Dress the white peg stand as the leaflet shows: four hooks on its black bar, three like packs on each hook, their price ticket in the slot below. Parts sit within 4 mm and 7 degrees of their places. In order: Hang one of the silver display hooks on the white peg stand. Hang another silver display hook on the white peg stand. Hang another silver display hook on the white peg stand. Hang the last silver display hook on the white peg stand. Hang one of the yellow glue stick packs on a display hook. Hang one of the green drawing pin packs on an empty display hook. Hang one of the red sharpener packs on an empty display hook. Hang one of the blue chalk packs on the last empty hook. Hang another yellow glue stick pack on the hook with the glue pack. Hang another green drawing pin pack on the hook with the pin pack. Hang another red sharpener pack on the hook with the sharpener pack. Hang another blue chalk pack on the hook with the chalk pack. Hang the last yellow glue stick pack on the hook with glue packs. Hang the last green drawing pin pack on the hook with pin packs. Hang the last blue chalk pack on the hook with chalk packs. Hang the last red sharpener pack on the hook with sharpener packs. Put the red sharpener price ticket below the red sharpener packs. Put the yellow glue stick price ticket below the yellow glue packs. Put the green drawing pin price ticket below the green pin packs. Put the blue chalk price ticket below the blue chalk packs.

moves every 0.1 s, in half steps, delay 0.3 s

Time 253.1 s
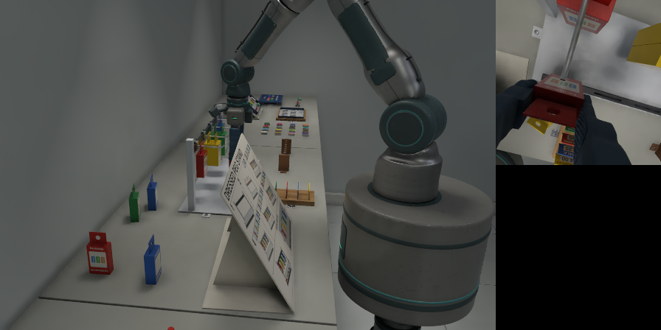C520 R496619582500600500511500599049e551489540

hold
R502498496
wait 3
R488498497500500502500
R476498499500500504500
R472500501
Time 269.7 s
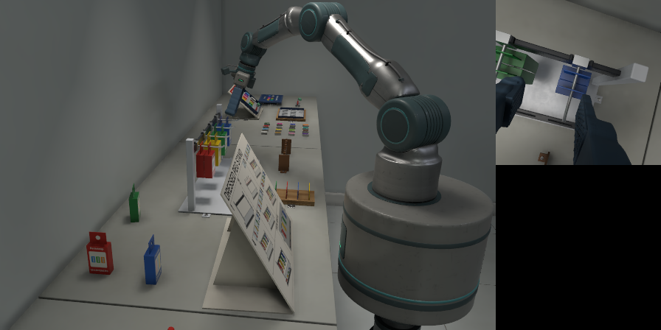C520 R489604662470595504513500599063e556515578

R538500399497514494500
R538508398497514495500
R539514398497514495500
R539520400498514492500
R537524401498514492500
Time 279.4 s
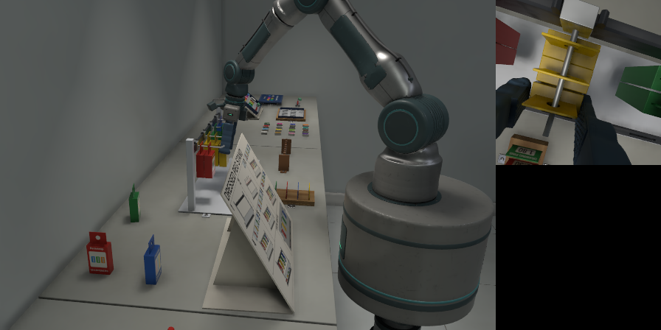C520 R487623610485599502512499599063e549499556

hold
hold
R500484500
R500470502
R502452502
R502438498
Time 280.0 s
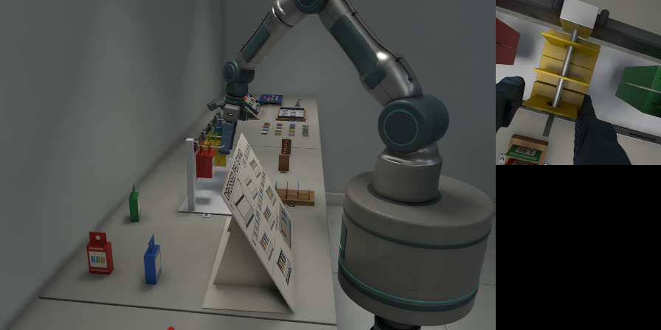C520 R487623610485599502512499599063e549499556

R495418491
R484406482
R468404468
R454412455500496500500
R441428444500494500500
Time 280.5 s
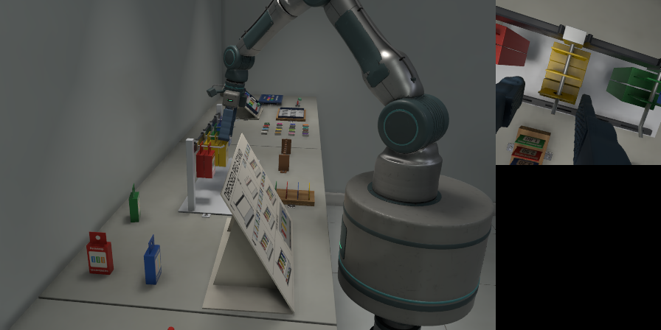C520 R487610611485599502512499599063e553494552

R431444437500492500500
R423460431500492500500
R420474428498492500500
R419494427498492500500
R420512428500490500500
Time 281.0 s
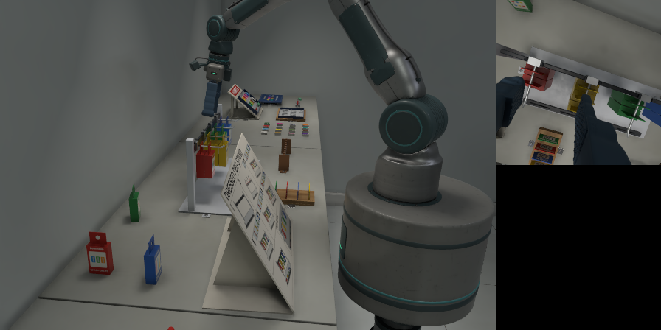C520 R473589599485599502508499600063e552489542

R424532431500490502500
R427546435498492502500
R434562440498492502500
R439570443500492502500
R442574446500490502500
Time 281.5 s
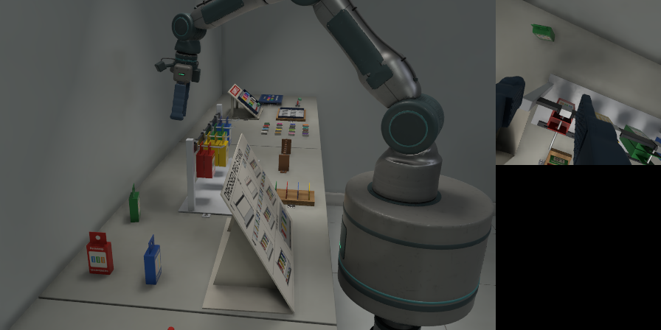C520 R451589580486599501500499600063e540495536

R442574447500490502500
R443574450500492502500
R448570451500494502500
R460564462
R471558473500498502500
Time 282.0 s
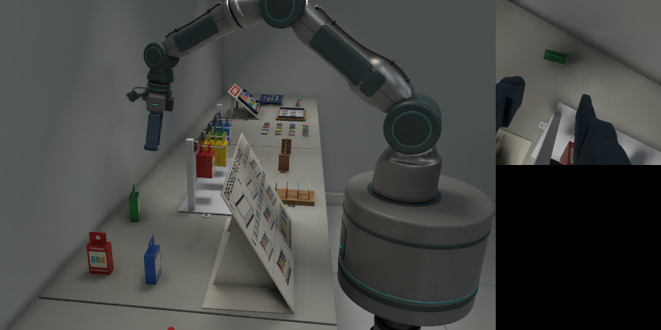C520 R433609565486599499492500600063e525508533

R485546486
R496534496
R502516498
hold
hold
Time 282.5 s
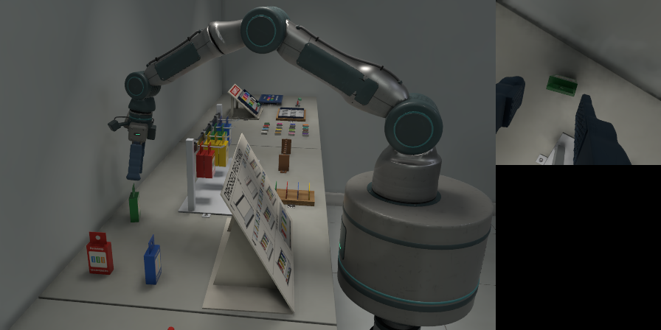C520 R423626556486599499489500599063e515521531

R502498500
hold
hold
R504498500
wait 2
R502496500
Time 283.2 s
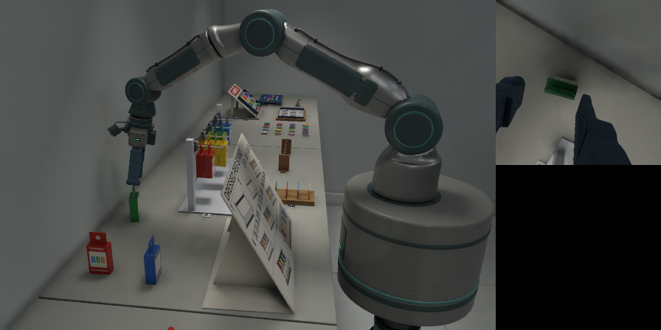C520 R423628556485599499489500599063e514522531

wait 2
R502514500
R502530500
R502544500
R502548500
R504550500
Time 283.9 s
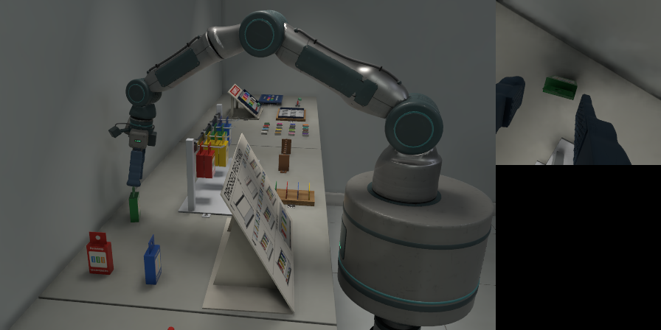C520 R423631557485599499489500599063e514523531

R502548498
R503536494
R503524492
R503510494
hold
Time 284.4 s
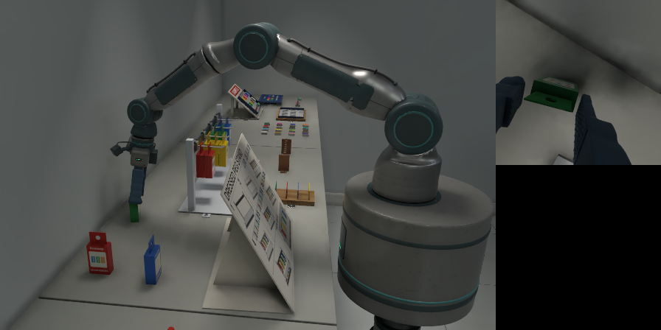C520 R423644557486599498489500599063e511530532

hold
hold
R502498500500500502480
hold
R502496498500500500500
R502496498
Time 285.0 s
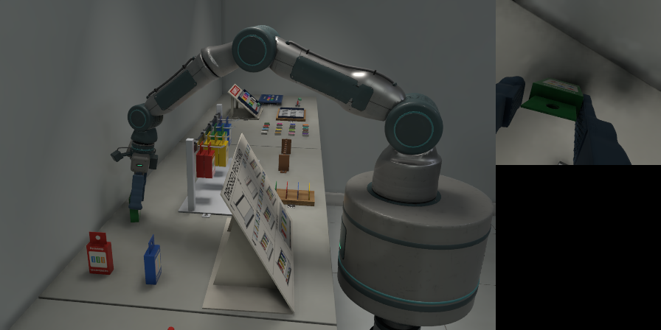C520 R423647556485599499489500599063e510532532

hold
hold
R502482500500500500490
R504464500
R509446505
R516436514
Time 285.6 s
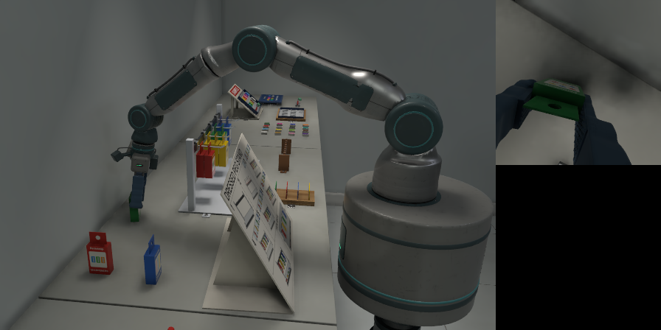C520 R423647556485599499489500599049e510532532

R531430528
R545426542500502500500
R555422549500504500500
R559420551500506498500
R559418554500506498500
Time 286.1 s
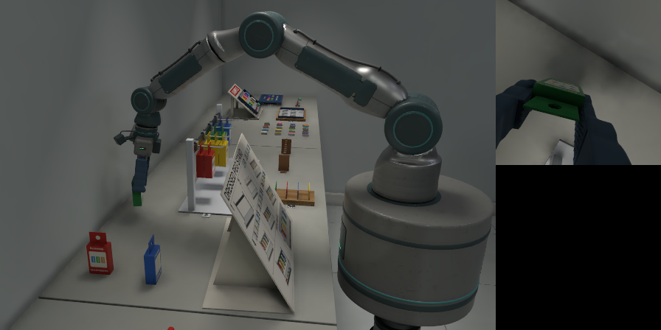C520 R425635558485599499489500599049e515522533

R557418553500506498500
R558418553498506498500
R557418552500506498500
R559420553500506498500
R560422555500506500500
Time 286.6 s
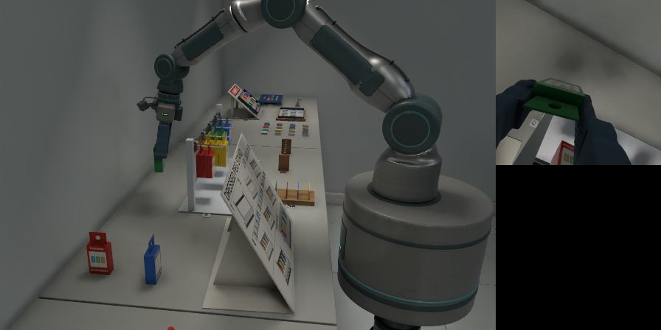C520 R440614572484599499493500600049e529505537

R562426558500506500500
R567432562500506498500
R569442565500504498500
R572448566500506498500
R574456568502506498500
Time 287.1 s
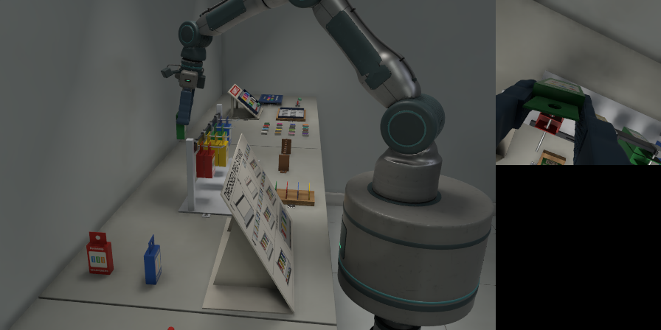C520 R457592589484599500499500600049e543494540

R577464570502506500500
R580474574500506500500
R581484575500506498500
R580496574502506498500
R577508573502506500500
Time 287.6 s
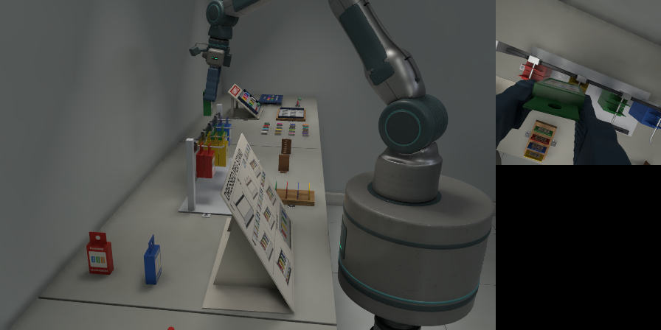C520 R477579607485599501504500600049e555489545

R571528569502506500500
R563552563500506498500
R547576548500504498500
R528592533502504500500
R512600517
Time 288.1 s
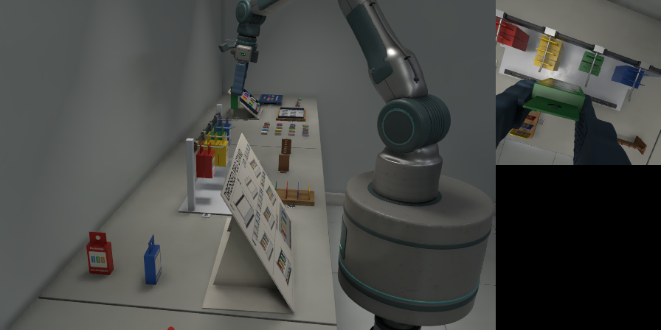C520 R497580628485599501510500600049e562490554

R501600506
R496588499
R496572499
R498552496
R498536498
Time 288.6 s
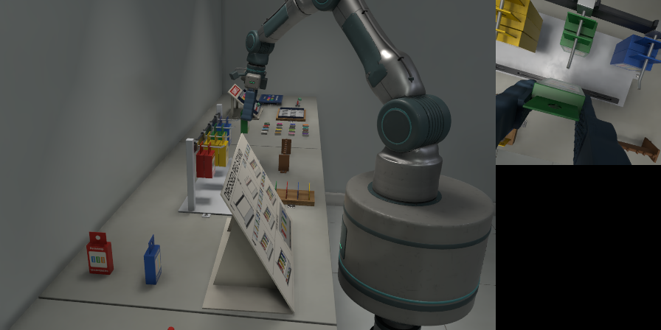C520 R504605636486599501512500599049e560499564

R500516498
hold
R502496496
hold
hold
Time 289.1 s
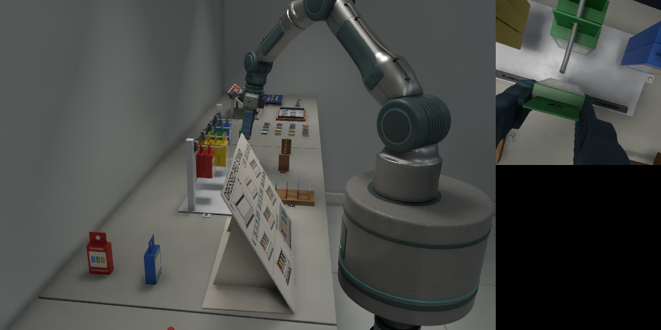C520 R503619637486599502512500599049e557504568

hold
R502496496
hold
R500496496
hold
hold
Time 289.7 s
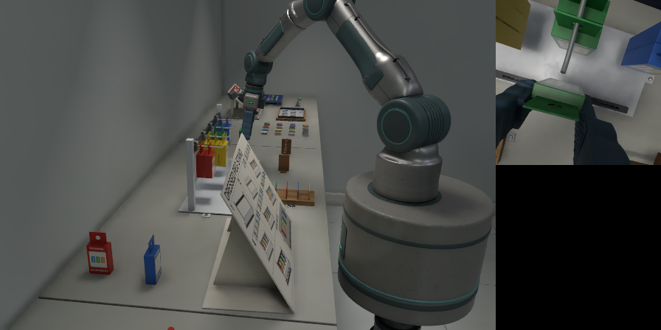C520 R503619636485599502512500599049e557504568

hold
R490500497
R478502499500500502500
R474504499
R476506501
R482504500502502502500
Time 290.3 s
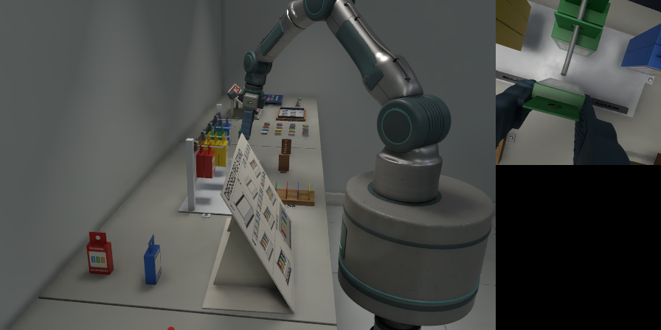C520 R502619636485599502512500599049e556504568

R486504500
R488504498500500502500
R486504500
R486502500
R486502498
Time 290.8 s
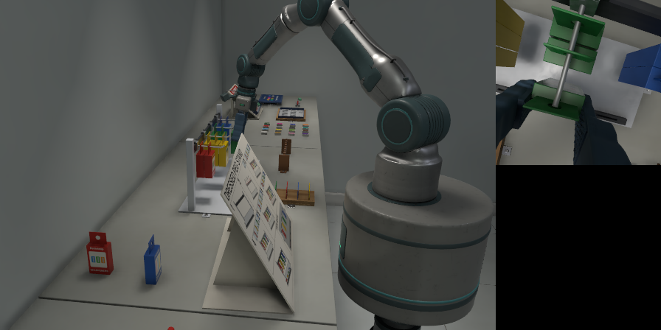C520 R496622637484599503513499599049e553507569

R486502498
R488502500
R494500501
hold
R502496498
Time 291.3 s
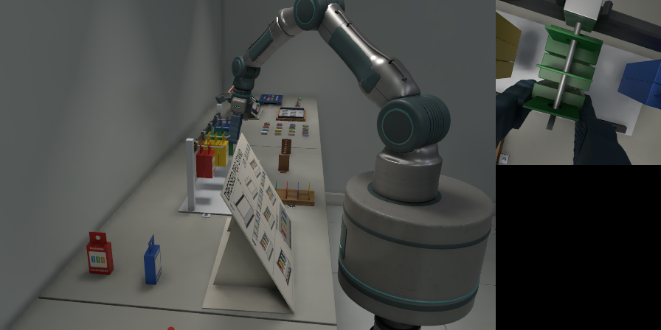C520 R491623637484599502513500599049e551510570

hold
R500496498500500500514
hold
hold
hold
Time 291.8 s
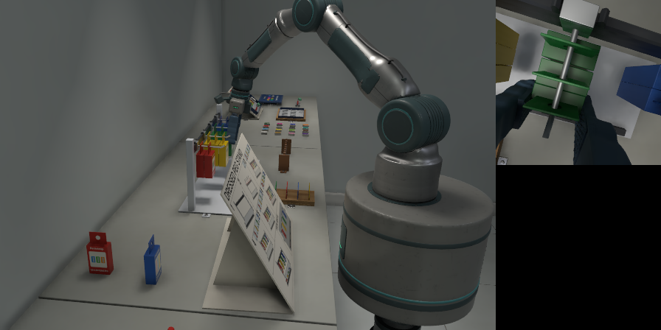C520 R490624638484599502513500599049e550511570

hold
hold
R502486500
R502470502
R504450499
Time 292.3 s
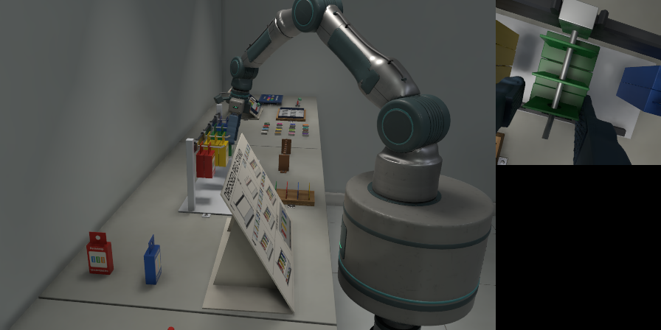C520 R490624638484599502513500599063e550511570

R503436496
R500420486
R495406476
R492404457
R490412439500496498500
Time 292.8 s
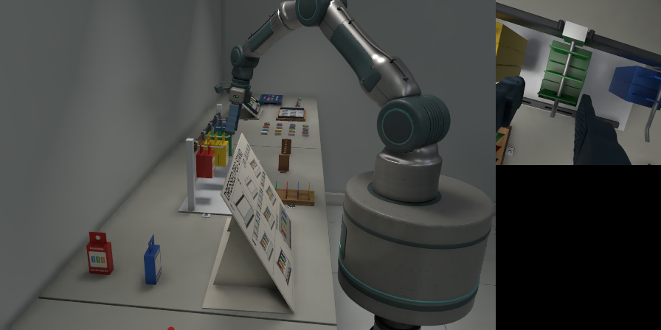C520 R490612638484599502513500599063e552507568

R486432421500488498500
R482454411500478498500
R483476413500468496500
R485490422498464496500
R488500432498462496500
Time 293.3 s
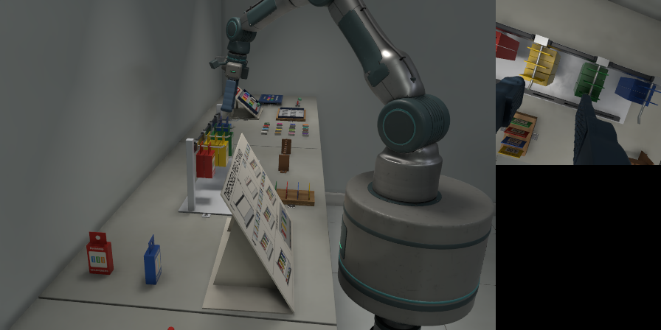C520 R487591623484599502507499600063e556495556

R488504435500462496500
R489508435501462496500
R489510435501462496500
R489512437499462496500
R489510437499462497500
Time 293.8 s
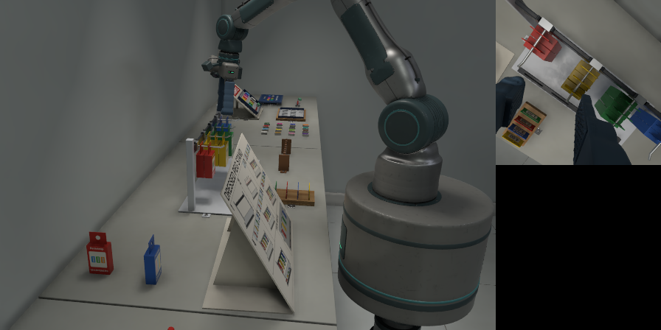C520 R483590606488599498476499597063e555489546

R490510439501462498500
R490510438502462497500
R488510436502464497500
R489512437503464497500
R489512438501462499500
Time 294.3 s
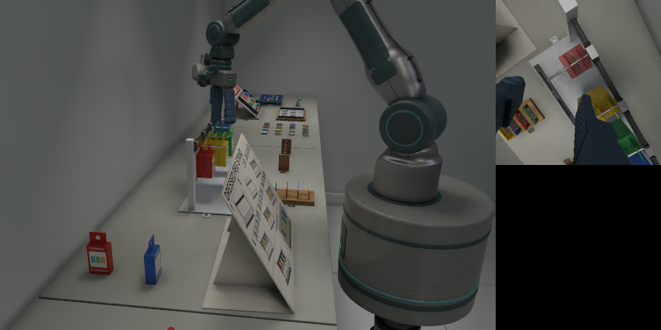C520 R480594588493600495441500580063e553487540

R491512437501462499500
R489510439503462497500
R489510439503462498500
R489510439502462499500
R489512438502464499500
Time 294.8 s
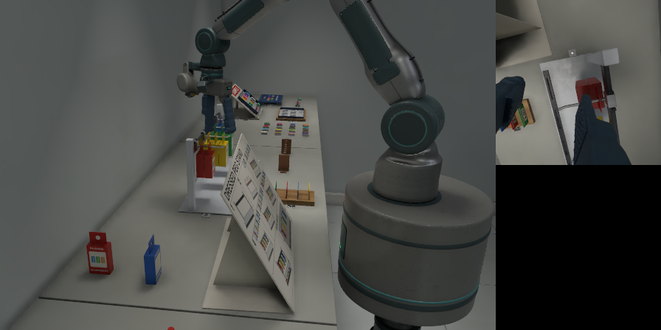C520 R476598571497600496416500555063e551486533

R489512437504464498500
R488510439504462499500
R488510439502462499500
R489512439502462502500
R489512441502462502500
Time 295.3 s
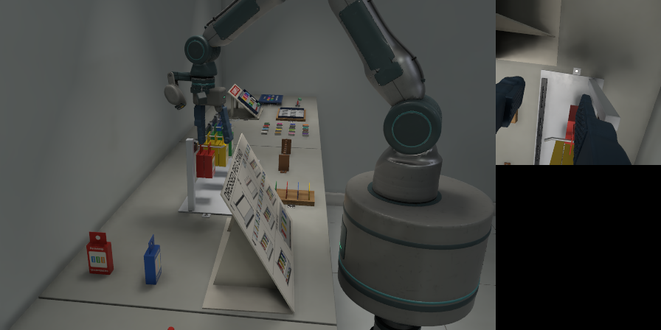C520 R473602555500600499402500522063e548486526

R490510440504464500500
R488510440504464500500
R488512438502462500500
R490512441502462500500
R488512441503462503500
